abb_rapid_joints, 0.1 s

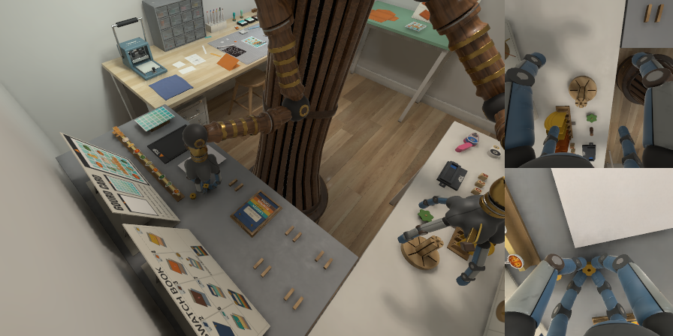R joints -79 26 135 120 -18 -100 -142, 350 -437 19, 0 0 -100, 18 98 0, 20, tips 0 -20 179, 20 0 179, 0 20 179, -19 0 179. L joints 55 54 -82 102 56 -103 130, 661 284 213, 0 0 -100, 0 -100 0, 195, tips 0 110 179, 110 0 179, 0 -110 179, -110 0 179. Torso joints 505. Base. Camera 927 -275 859, -62 3 -78, 1 100 3
T_ROB_R: MoveAbsJ [-79.0,26.1,134.6,119.7,-18.5,-100.1,-141.7], vmax, fine, tool0;
T_ROB_R: g_MoveTo 20.0;
T_ROB_R: Set_thumb [0.0,-19.8,178.8];
T_ROB_R: Set_index [20.4,-0.4,179.0];
T_ROB_R: Set_middle [0.4,19.7,178.8];
T_ROB_R: Set_ring [-19.1,-0.2,179.0];
T_ROB_L: MoveAbsJ [55.2,54.4,-82.1,101.7,55.8,-103.1,129.9], vmax, fine, tool0;
T_ROB_L: g_MoveTo 195.4;
T_ROB_L: Set_thumb [0.0,109.8,178.8];
T_ROB_L: Set_index [109.8,0.0,178.8];
T_ROB_L: Set_middle [0.0,-109.8,178.8];
T_ROB_L: Set_ring [-109.8,0.0,178.8];
Set_torso [505.3];
Set_base [0.0,0.0,0.0];

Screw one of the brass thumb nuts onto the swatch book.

T_ROB_R: g_MoveTo 5.0;
T_ROB_R: Set_thumb [0.0,-12.4,174.9];
T_ROB_R: Set_index [7.8,-0.2,172.0];
T_ROB_R: Set_middle [0.0,8.2,173.0];
T_ROB_R: Set_ring [-6.6,-0.4,173.1];
